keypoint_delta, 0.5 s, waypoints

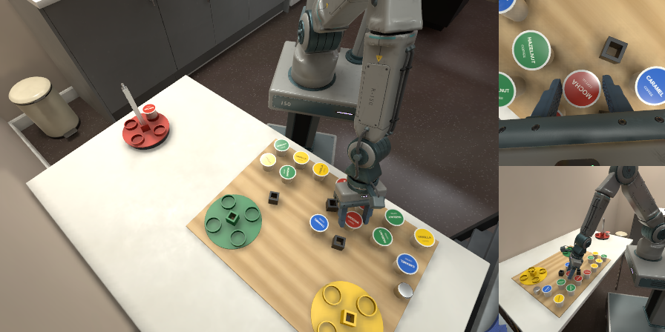R 259 690 269, 5 93 -37, -99 0 -12, 54. Base. Camera 743, -2 84 54, 100 3 0

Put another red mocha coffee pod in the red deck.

R500506500492499499509499501 B500500500
